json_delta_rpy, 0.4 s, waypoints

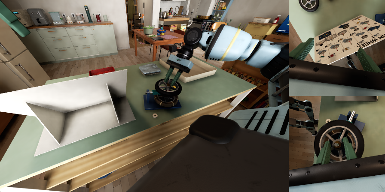R 456 -394 147, -4 54 -84, 100 7 0, 32. L 638 63 390, 18 -22 -96, -77 -64 0, 110. Base. Camera 201 -49 431, 59 -43 -68, -59 -81 0

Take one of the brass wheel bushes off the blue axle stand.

{"right": {"position": {"x": 0.0, "y": -0.1, "z": -4.2}, "grip": 0.00}, "left": {"position": {"x": -0.3, "y": 0.4, "z": 0.3}, "rotation": {"roll": 0.2, "pitch": 0.2, "yaw": 0.1}}, "base": {"forward": 0.1, "left": -0.2, "turn_left": 0.0}}
